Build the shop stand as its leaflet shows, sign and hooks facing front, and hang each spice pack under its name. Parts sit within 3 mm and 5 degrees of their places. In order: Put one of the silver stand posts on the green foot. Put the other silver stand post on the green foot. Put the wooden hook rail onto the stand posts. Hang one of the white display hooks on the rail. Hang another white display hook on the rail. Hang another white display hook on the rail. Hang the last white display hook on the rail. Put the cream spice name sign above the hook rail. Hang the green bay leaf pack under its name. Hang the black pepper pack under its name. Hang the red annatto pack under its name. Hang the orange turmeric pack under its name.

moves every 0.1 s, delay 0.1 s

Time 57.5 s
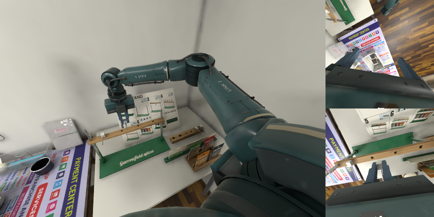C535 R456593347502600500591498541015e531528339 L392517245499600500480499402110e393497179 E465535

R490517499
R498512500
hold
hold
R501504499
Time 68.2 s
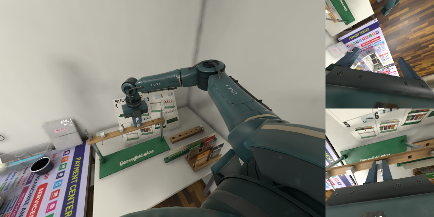C535 R471604354502600500591498541015e542533341 L392517245499600500480499402110e393497179 E465535

hold
R500500500500500500515
hold
hold
hold
hold
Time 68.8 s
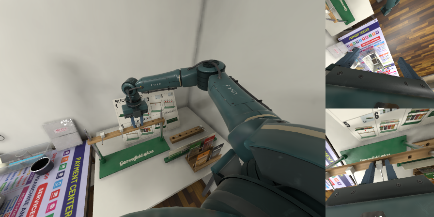C535 R471604354502600500591498541030e542533341 L392517245499600500480499402110e393497179 E465535

hold
R500488500
R503476500
R514470498
R528473497
R543482500
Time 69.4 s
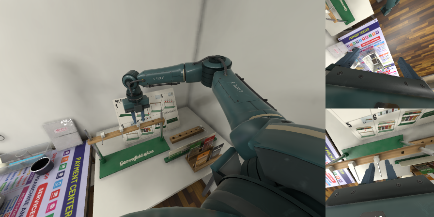C535 R475595353502600500591498541030e545530341 L392517245499600500480499402110e393497179 E465535

R552492504e551497493
R557503508e552504491
R556509511500500500500e551508488
R554515513
R552518516
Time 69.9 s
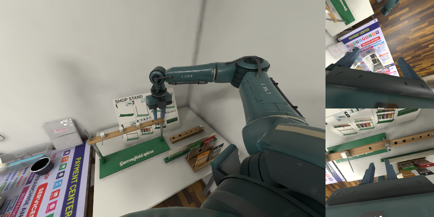C535 R501594356502600500591499541030e570530337 L392517245499600500480499402110e393497179 E465535

R551521518
R550523520
R548525521
R547526522501500499500
R546527523
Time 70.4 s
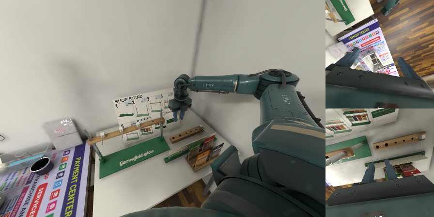C535 R527606366502600499591499541030e589538329 L392517245499600500480499402110e393497179 E465535

R545528523
R544529524
R544530525e506504494
R543530525500500500500
R542530525
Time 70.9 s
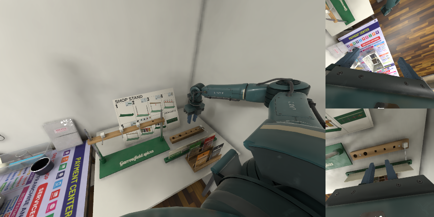C535 R551621378502600499591498542030e596543324 L392517245499600500480499402110e393497179 E465535

R541531524
R539530523500499500500
R533524520
R524518515
R512509508
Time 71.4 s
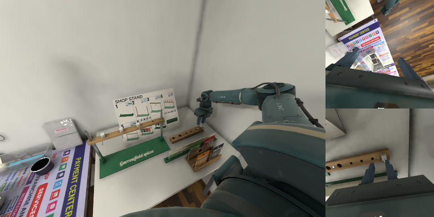C535 R570635389502600498591499542030e593546326 L392517245499600500480499402110e393497179 E465535

R504503503
hold
hold
R500510499
R501520499500501500500
R501524499
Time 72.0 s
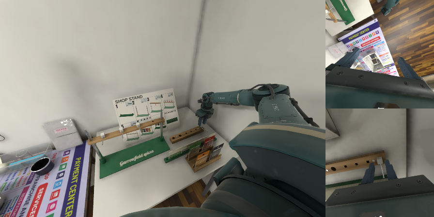C535 R573639390502600499591499542030e591548327 L392517245499600500480499402110e393497179 E465535

R500519500
R500510500
R500503500
hold
R500500500500500500470
hold
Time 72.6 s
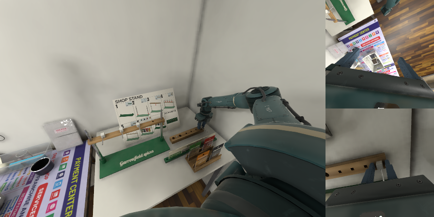C535 R573646390502600499591499542030e588551329 L392517245499600500480499402110e393497179 E465535

R500500500
hold
hold
hold
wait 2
R500487500
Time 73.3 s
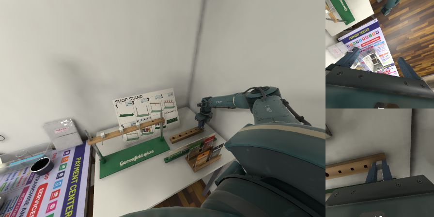C535 R573646390502600499591499542015e588551329 L392517245499600500480499402110e393497179 E465535

R499473499
R495460497
R489456493
R479455488
R471458483
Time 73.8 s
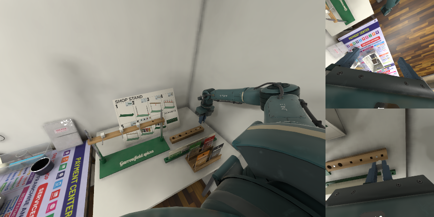C535 R570629388502600499591499542015e594546325 L392517245499600500480499402110e393497179 E465535

R465460480e507490494 Le500501500
R462463479
R460465479
R459466480
R458466481
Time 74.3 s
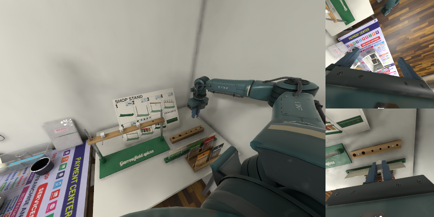C535 R551610378502600499591498541015e598542322 L392517245499600500480499402110e393497179 E465535

R458467481
R457467482
R456468483e479484514
R455468484e475481515
R455469485e474482514
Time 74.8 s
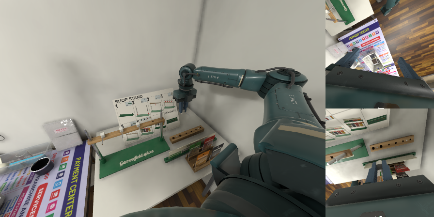C535 R528592369502600499591498541015e591536327 L392517245499600499480499402110e393497179 E465535

R454470487e470481514
R453472489
R450476491
R450484492
R456500495
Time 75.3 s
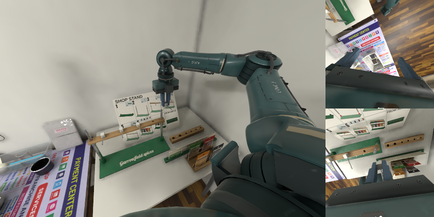C535 R503578363502600500591498541015e574526334 L392517245499600500480499402110e393497179 E465535

R465517498
R477535501
R486545501
R494542501
R499531500e498509502
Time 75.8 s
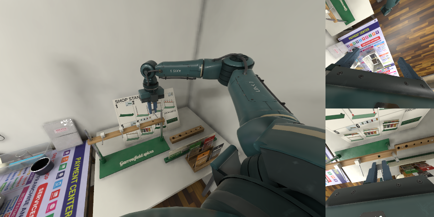C535 R490592363502600500591498541015e560528339 L392517245499600500480499402110e393497179 E465535

R500517500
R500506500
hold
hold
R500503500
R500507500
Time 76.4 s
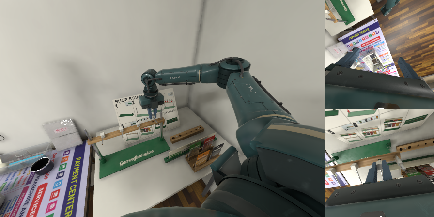C535 R490598363502600500591498541015e559531340 L392517245499600500480499402110e393497179 E465535

R500510500
R500511500
R500511499
R500510499
R500506500
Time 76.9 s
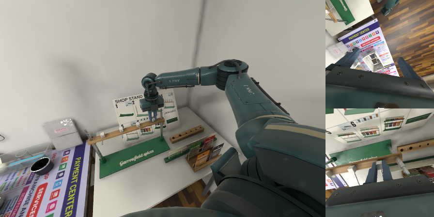C535 R490603363502600500591498541015e558533340 L392517245499600500480499402110e393497179 E465535

R500503500
hold
hold
R500500500500500500515
hold
hold
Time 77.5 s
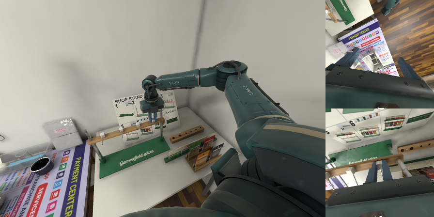C535 R490604363502600500591498541016e558533340 L392517245499600500480499402110e393497179 E465535

hold
hold
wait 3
R500489500
R501479499500499500500
R506477494500495500500
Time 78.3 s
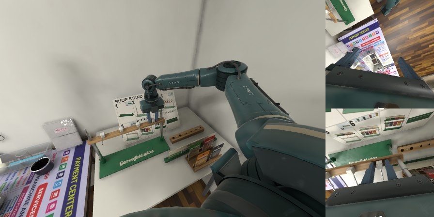C535 R490603363502600500591498541030e559533340 L392517245499600500480499402110e393497179 E465535

R513482487500490500500
R521486482500485500500
R526488479500482500500
R528491478499481500500
R528494479499480500500e530501489
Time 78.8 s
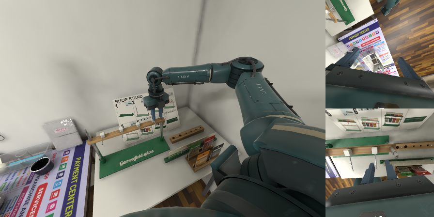C535 R497594356502600500581498558030e569530337 L392517245499600500480499402110e393497179 E465535

R528496481500480499500e529501488
R527498483500480499500e527504488
R527501485499481500500e527507487
R528503487499481500500
R528505489500480500500
